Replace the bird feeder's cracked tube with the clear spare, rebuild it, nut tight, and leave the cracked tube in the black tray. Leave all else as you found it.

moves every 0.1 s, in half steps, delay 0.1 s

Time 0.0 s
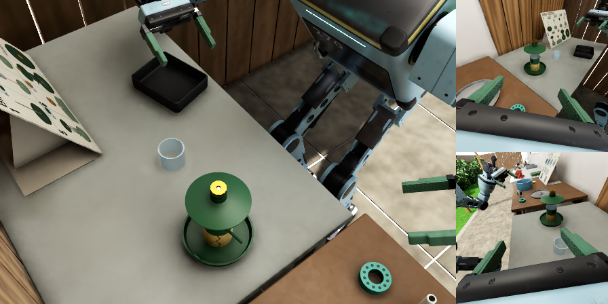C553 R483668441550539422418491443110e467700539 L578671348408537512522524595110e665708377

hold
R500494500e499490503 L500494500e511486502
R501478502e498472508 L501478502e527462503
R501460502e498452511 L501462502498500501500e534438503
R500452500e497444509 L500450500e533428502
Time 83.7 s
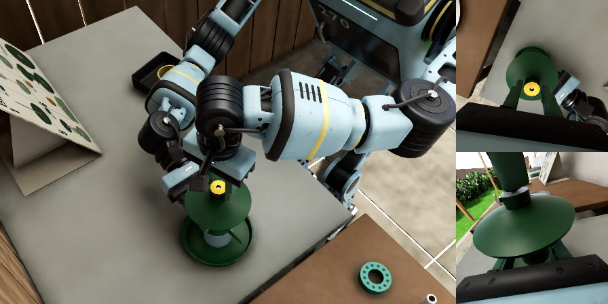C553 R502700358560532427423500436059e493687473 L499678362500600500412500547038e576635369

L500502500500390500500
L500500500499390498500e497496502
L501500502501390497500
L500498500500390500500
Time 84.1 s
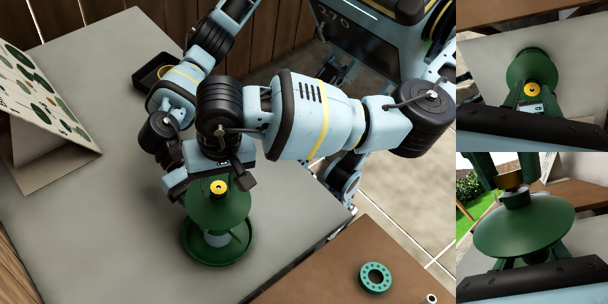C553 R502700358560532427423500436059e493687473 L499678362501600499406500467038e576635369

L500500500500390500500e504496499
L500500500500390500500
L500500500500390500500
L500500500500390500500
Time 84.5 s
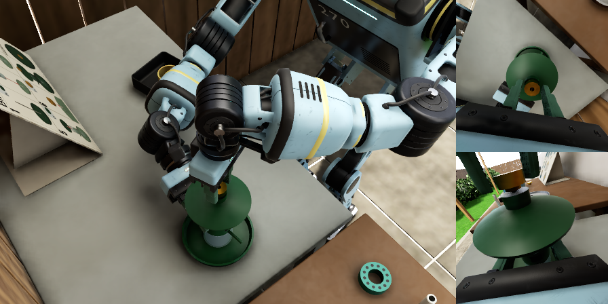C553 R502700358560532427423500436059e493687473 L499678362500600500460500408038e576634369

L500500500500390500500e497496499
L500500500500390500500
L500500500500392500500
L500498500500392500500
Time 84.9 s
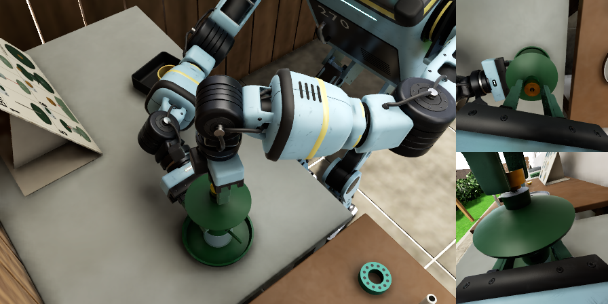C553 R502700358560532427423500436059e493688473 L499678362500600499540499408038e576635369

L500500500500390500500e500494500
L500500500500390500500
L500500500500390500500
L501502502500390500500
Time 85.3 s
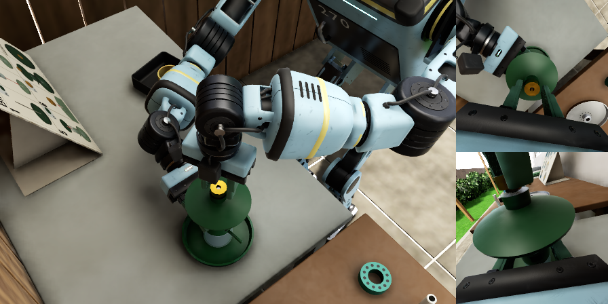C553 R502700358560532427423500436059e493687473 L499678362500600499594499467038e576634369

L501500502500390500500e502494499
L500500500500390500500
L500498500500390500500
L500502500500392500500
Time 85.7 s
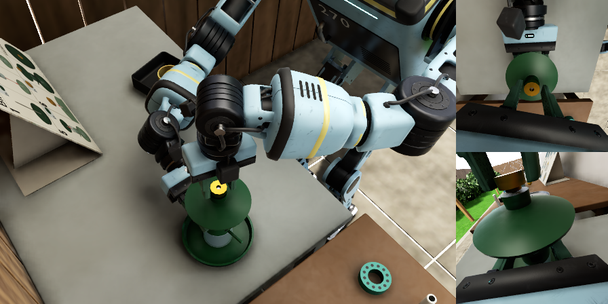C553 R502700358560532427423500436059e493687472 L499678362500600499588500547038e576634369

Re500502500 L500500500500392500500e500496500
L500500500500398500500
L500498500500436500500
L500500500500476500500
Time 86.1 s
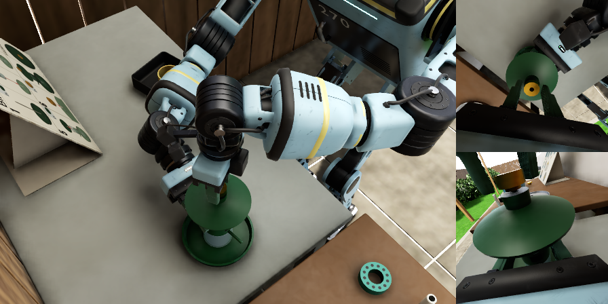C553 R502700358560532427423500436059e493687472 L499678362500600500532500595038e576634369

hold
L500500500500500500462
hold
hold
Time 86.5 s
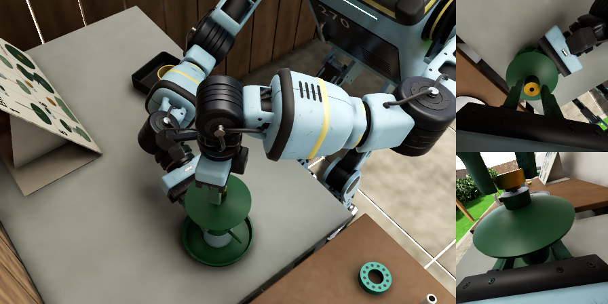C553 R502700358560532427423500436059e493687472 L499678362500600500528500596030e576634369

hold
L498500501500508500500
L498500501500546500500
L500500500500588500500
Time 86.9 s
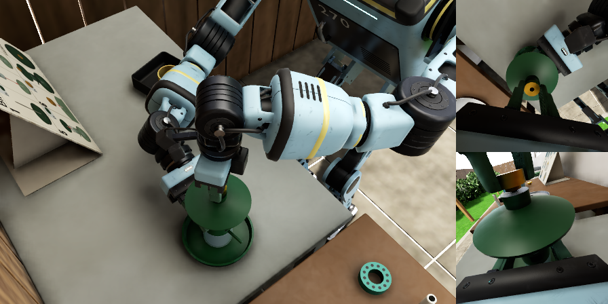C553 R502700358560532427423500436059e493687472 L499678362500600500534500594029e576634369

L501500502500606500500e502498499
L501500502500610500500
L501500502500610500500
L500500500500610500500e500500500
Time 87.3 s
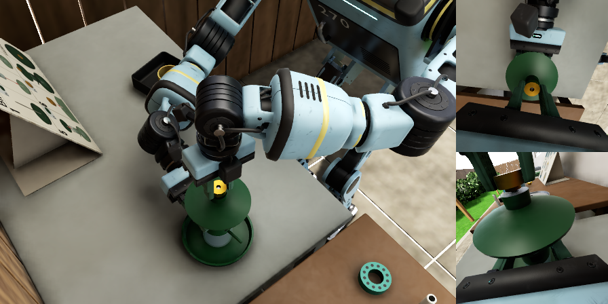C553 R502700358560532427423500436059e493687473 L499678362500600499590500543029e576634369

L500500500500610500500
L500500500500608500500
L500500500500608500500e500498500
L502500499500610500500
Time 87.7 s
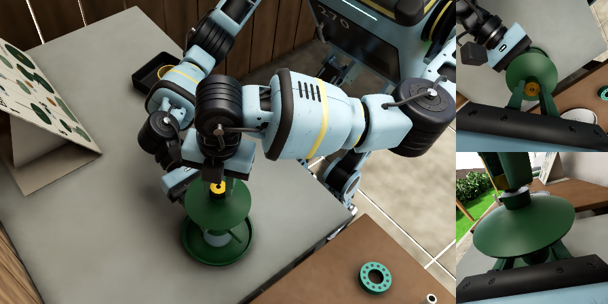C553 R502700358560532427423500436059e493688473 L499678362501600499593499463029e576635369

L502500499500610500500
L500500500502610499500
L500500500502610499500e499498503
L500500500500610500500
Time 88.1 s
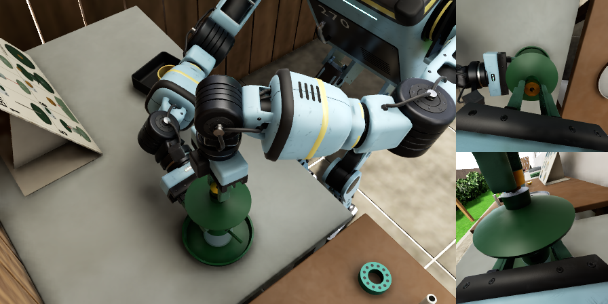C553 R502700358560532427423500436059e493687473 L499678362501600499537499407029e576635369

L500500500501610502500
L500500500500610500500
L500500500502610499500e501494502
L500500500502612499500
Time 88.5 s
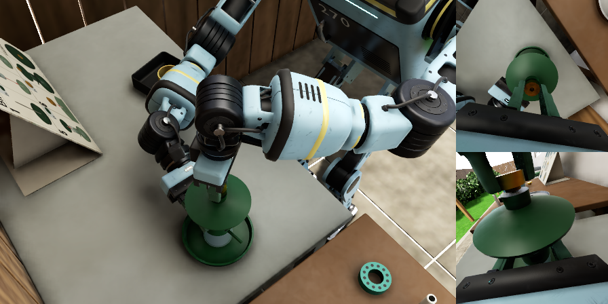C553 R502700358560532427423500436059e494687472 L499678362500600499457499410029e576635369

L500500500500610500500
L500500500500608500500
L500500500502610499500
L500500500502610499500e501500502
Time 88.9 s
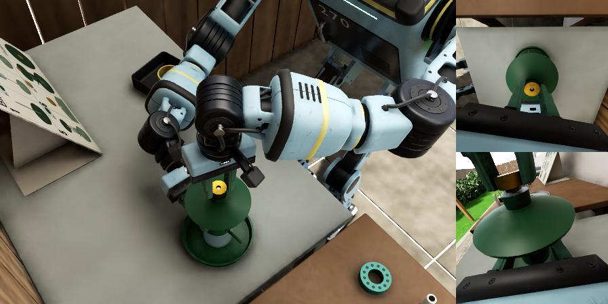C553 R502700358560532427423500436059e493687472 L499678362500600499404500470029e576635369

L501500502500610500500
L501500502500610500500
L500500500500608500500e500498500
L500500500500608500500
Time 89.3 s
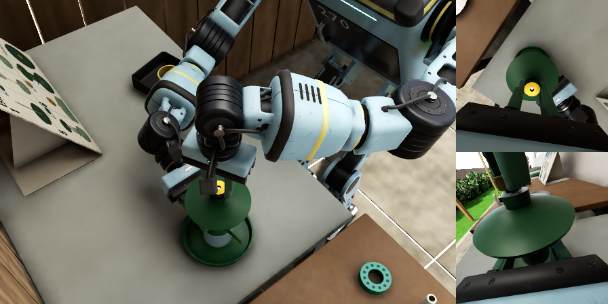C553 R502700358560532427423500436059e493688473 L499678362500600499413501550029e576636369

L500500500500610500500
L500500500500604500510e500498500
L500500500500566500509
L500498500500524500500
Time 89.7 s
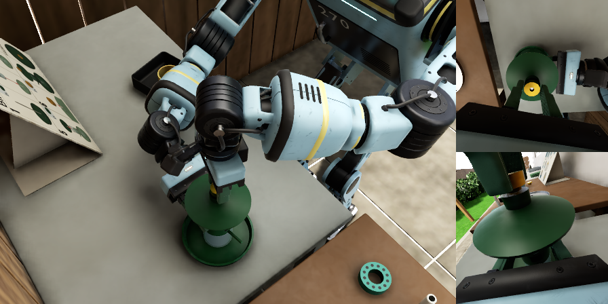C553 R502700358560532427423500436059e493688473 L499678362501600499472501596039e576635369

hold
L500500500
hold
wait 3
L500500500500456500500
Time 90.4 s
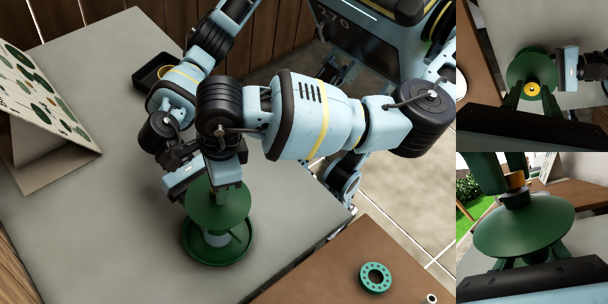C553 R502700358560532427423500436059e493688473 L499678362501600499476501597038e576635369

L500500500500410500500
L500500500500392500500e500498500
L501500502500390500500
L500498500500390500500
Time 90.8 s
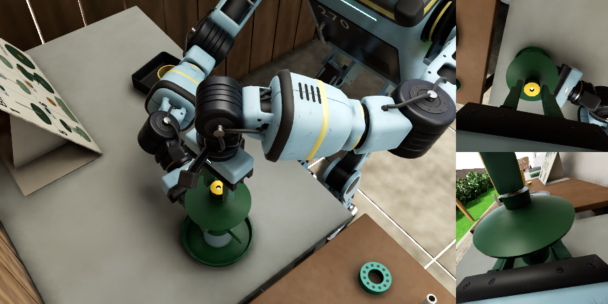C553 R502700358560532427423500436059e493688473 L499678362501600499423501564038e576635369

L500500500500390500500e500498500
L500500500500390500500
L500500500500390500500
L500500500500390500500e496496501
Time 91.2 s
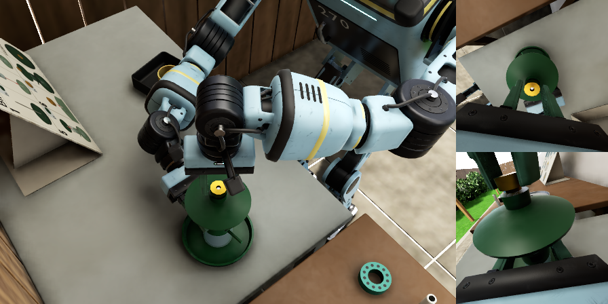C553 R502700358560532427423500436059e493688473 L499678362500600500401500487038e576635369

L500500500500390500500
L500500500500390500500
L501502502502390499500e496498501
L498498501500392500500
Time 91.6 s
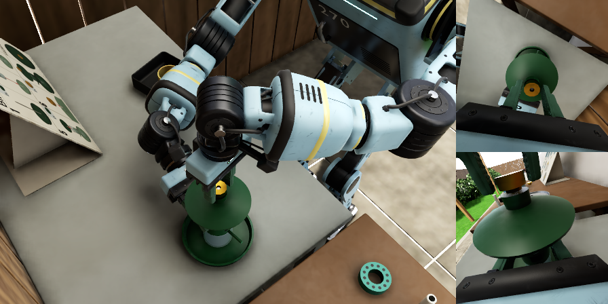C553 R502700358560532427423500436059e493687472 L499679362500600500442500418038e576635369

L500498500499390498500
L501502502500390500500
L500502500500390500500e504496499
L502500499500390500500
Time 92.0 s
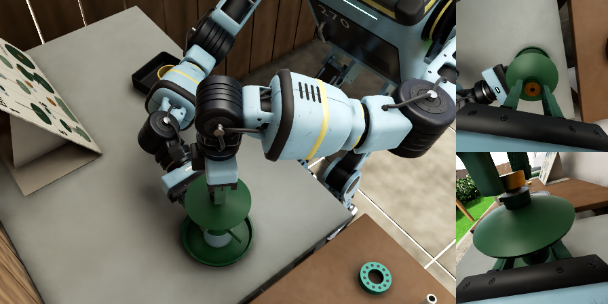C553 R502700358560532427423500436059e493687472 L499679362500600499520499402038e576635369

L500498500500390500500
L500500500500390500500
L500500500500392500500e497496499
L500500500500390500500
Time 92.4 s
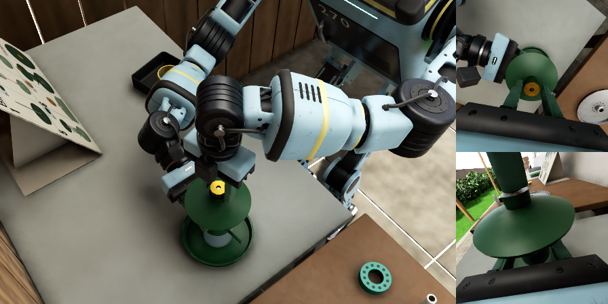C553 R502700358560532427423500436059e494687472 L499678362500600499585499448038e576635369

L500500500500390500500
L500498500500390500500e500498500
L500500500500390500500
L500498500500390500500
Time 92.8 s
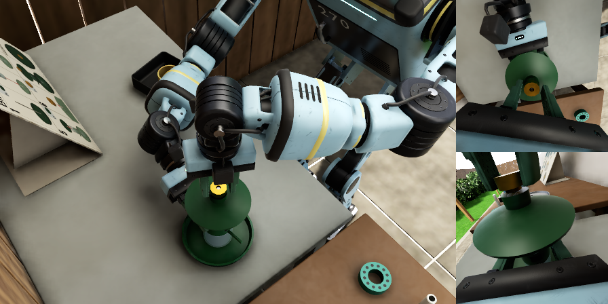C553 R502700358560532427423500436059e493688473 L499679362501600500596499528038e576635369

L500500500500390500500e500496500
L500500500500390500500
L500500500500398500500
L500502500500436500500
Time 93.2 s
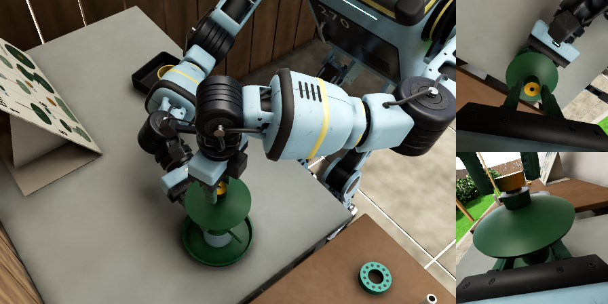C553 R502700358560532427423500436059e493687472 L499678362500600500546500589038e576634369

L500500500500478500500
hold
L501500502500500500462
hold
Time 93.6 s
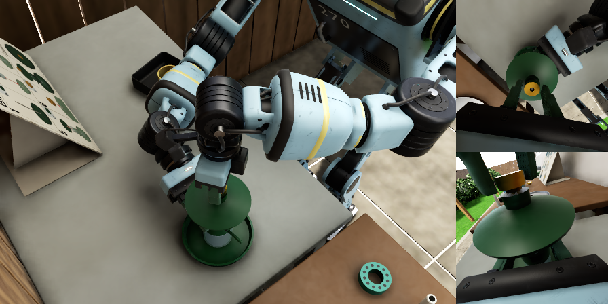C553 R502700358560532427423500436059e493687473 L499678362500600500528500596038e576635369

hold
hold
L500500500500508500500
L500500500500546500500e498492501
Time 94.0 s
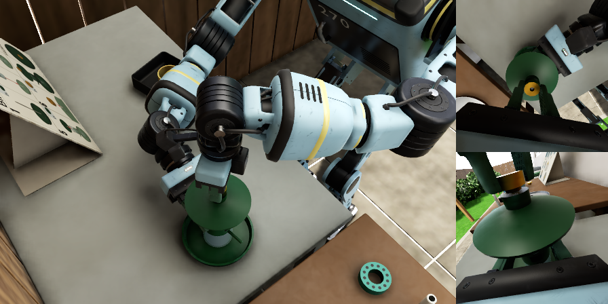C553 R502700358560532427423500436059e493687473 L499678362500600500529500596029e576635369

L500500500500586500500
L500500500500606500500
L500500500500610500500
L500500500500610500500
